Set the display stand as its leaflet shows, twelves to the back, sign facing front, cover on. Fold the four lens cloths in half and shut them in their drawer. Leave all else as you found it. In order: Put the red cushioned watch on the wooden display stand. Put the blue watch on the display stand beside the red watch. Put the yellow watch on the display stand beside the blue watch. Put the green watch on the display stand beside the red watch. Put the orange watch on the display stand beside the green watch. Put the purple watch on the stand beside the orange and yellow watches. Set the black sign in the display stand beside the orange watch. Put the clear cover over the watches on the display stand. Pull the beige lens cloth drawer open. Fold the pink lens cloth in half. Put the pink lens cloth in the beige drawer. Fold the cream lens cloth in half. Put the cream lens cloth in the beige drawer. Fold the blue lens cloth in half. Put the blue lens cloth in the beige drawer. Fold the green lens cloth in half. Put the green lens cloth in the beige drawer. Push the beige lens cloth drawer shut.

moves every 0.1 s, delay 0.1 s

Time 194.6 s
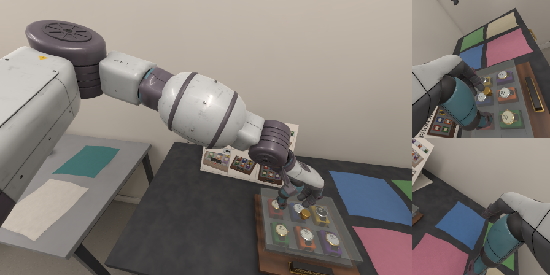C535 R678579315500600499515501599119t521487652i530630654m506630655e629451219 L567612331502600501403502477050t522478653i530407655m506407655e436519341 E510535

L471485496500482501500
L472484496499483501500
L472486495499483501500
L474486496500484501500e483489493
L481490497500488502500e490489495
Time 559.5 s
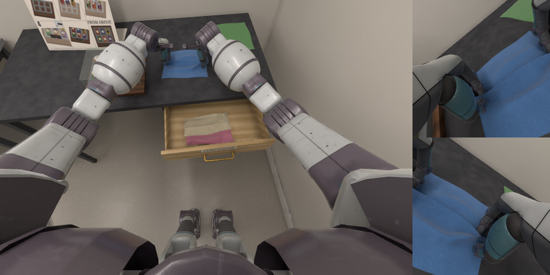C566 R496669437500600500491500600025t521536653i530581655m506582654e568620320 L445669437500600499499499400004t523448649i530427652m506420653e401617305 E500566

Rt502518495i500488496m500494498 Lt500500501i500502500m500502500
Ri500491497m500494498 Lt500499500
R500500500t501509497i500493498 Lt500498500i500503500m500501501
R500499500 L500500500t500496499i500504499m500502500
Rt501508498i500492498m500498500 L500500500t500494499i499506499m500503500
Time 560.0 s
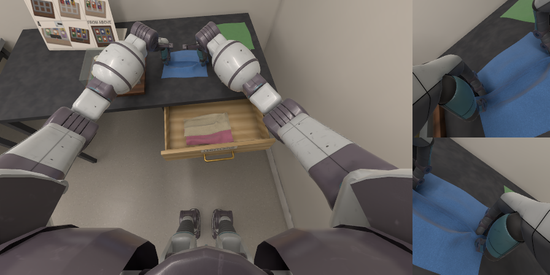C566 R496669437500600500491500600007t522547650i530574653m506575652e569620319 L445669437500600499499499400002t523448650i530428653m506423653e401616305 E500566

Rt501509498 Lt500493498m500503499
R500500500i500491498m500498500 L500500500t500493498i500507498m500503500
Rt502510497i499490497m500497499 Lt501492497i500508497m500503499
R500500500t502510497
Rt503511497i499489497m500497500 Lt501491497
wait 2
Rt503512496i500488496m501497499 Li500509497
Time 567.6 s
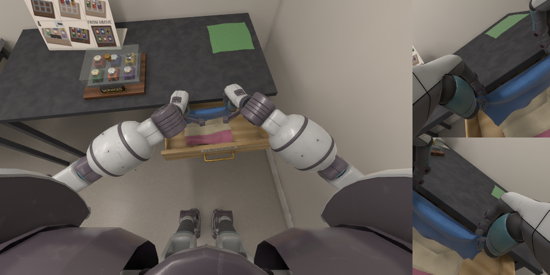C566 R528661361495598520474479594001t520549652i530569653m506572653e630632258 L478661354498598520507520402000t523447651i530428654m506431652e383633256 E500566

hold
hold
hold
hold
hold
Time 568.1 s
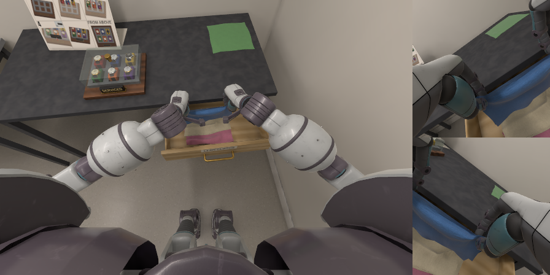C566 R528661361495598520474479594001t520549652i530569653m506572653e630632258 L478661354498598520507520402000t523447651i530428654m506431652e383633256 E500566

hold
R501500496 L500500497
R501501492499500500500 L500501492499500500500
R502502485497500500500 L501502485497500500500
R503502479496500499500 L502502479496500500500
R503502476495500499500 L502503475495500500500
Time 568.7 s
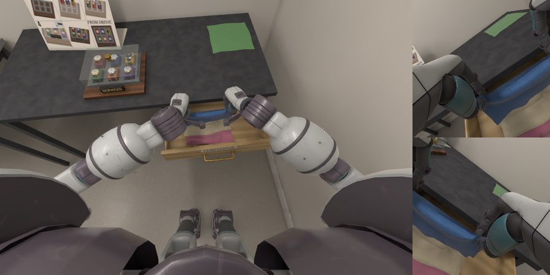C566 R529662356495598517474482595001t520549652i530569653m506572653e631632257 L478662349499598518507518402000t523447651i530428654m506431652e383633255 E500566

R503502475495500499500 L502504474495500500500e498501492
R503504477495500499500 L503505477495500500500e498501493
R503507478496500498500 L503508479496500500500e499501492
R503508480496500499500 L503508480496500500500
R502509480496500499500 L502510480496500500500
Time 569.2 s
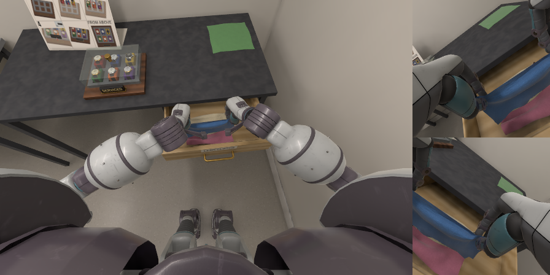C566 R531664344497599510473489596001t520549652i530569653m506572653e635630251 L480665337499599511507511401000t523447651i530428654m506431652e383634250 E500566

R502509484496500499500 L502509483496500500500
R502510487497500499500 L501511487497500500500
R501511493 L501511494
R500511499500500500500e501500498 L500513499
R500510504501500500500 L499512503501500500500
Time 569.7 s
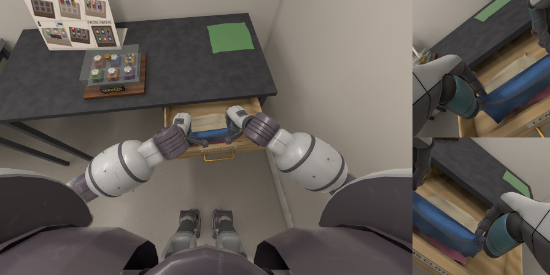C566 R532669337498600506473494596001t520549652i530569653m506572653e636630247 L481670330499600506507506400000t523447651i530428654m506431652e383635246 E500566

R500510507502500500500 L499511506
R499507509 L498508509502500500500
R499505511502500501500 L498506511502500500500
R499504513502500501500 L498505512503500500500e499498504
R499504513502500501500 L498504513e499498505
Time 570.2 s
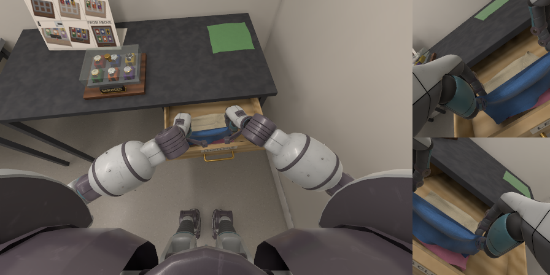C566 R531673341497600508473491596001t520549652i530569653m506572653e635631247 L480674334499600508507508401000t523447651i530428654m506431652e383635245 E500566

R499504513502500500500 L498504513502500500500e500498504
R498504513503500500500 L498503513503500500500e500499504
R498503512 L498504513
R499505511502500501500 L497505512502500500500
R499501510 L498502510
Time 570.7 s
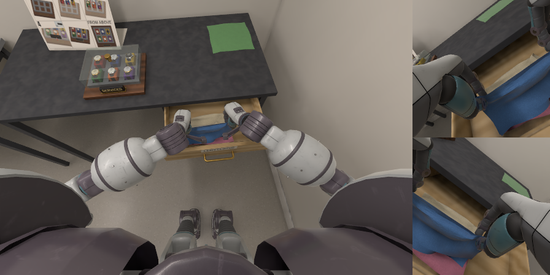C566 R530675348497599512473488596001t520549652i530569653m506572653e632632249 L479677341499599512507512401000t523447651i530428654m506431652e383635247 E500566

R499501506 L499501506
R500501502 L500501502501500500500
hold
hold
hold
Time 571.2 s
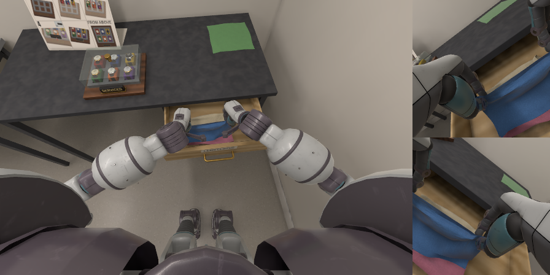C566 R529676350496599513473487595001t520549652i530569653m506572653e631633250 L479677343499599514508514401000t523447651i530428654m506431652e383635248 E500566

hold
R500499498
R500498496 L500499499
R501497493 L500499497
R501497492 L500499496
R500498490 L500499496
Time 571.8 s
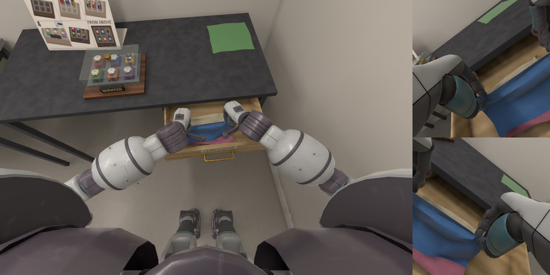C566 R530675349496599513474486595001t520549652i530569653m506572653e632633249 L479677343499599514508514401000t523447651i530429654m506431652e383635247 E500566

R500498490 L500499497
R500500489 L500499497
R500500490 L501500498
R500502492 L501500498
R500503496 L500501499
